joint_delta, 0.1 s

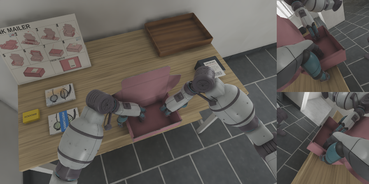R joints 56 36 -25 114 69 -96 -49, 612 -167 841, 11 -14 -99, -2 99 -14, 18, tips 22 50 152, 30 88 154, 6 88 154. L joints 65 31 -39 105 75 -88 -38, 628 57 826, -8 3 -100, -2 100 3, 82, tips 21 -7 154, 30 -108 155, 6 -111 154. Torso joints 422. Base. Camera 329 132 1658, 47 -17 -87, -33 -94 1

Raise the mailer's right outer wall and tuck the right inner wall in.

R500500506496510501497482t504529486i500480494m500489496 L506496483487487484508499t500500500i500500500m500501503 B500500500
